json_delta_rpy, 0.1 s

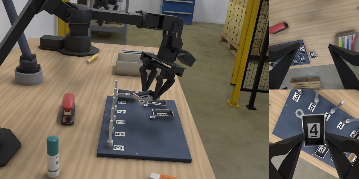R 471 -253 117, -19 -17 -97, -66 75 0, 44. L 273 39 247, -4 -6 -100, 16 99 -6, 66. Camera 488 -1099 472, -7 92 -38, 99 11 8

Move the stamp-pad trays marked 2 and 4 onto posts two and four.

{"right": {"position": {"x": -12.7, "y": 20.6, "z": 1.2}, "rotation": {"roll": 0.0, "pitch": 0.1, "yaw": -7.1}, "grip": 0.52}}
